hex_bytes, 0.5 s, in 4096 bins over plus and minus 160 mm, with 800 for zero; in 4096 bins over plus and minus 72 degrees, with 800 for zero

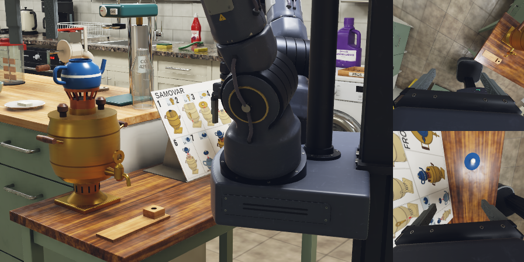R 105 399 1794, -1 100 0, 77 0 -64, 110. L -288 75 1058, 0 100 0, 27 0 96, 110. Base. Camera 1289, 0 23 97, 100 0 0

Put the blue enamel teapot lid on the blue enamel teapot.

C6AA81BD78008008000008008057FF800800800000800800800
